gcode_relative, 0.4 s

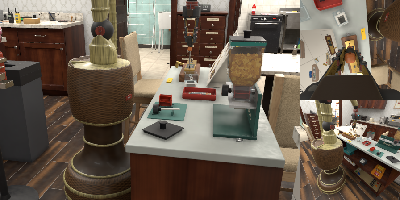R 485 211 1002, 0 0 -100, -99 -14 0, 31. Base. Camera 1109 -1416 1241, -45 83 -33, 88 48 0

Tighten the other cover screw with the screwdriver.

G91 G1 X1.3 Y1.8 Z-0.2 A-0.1 B0.0 C-42.7 S0.0
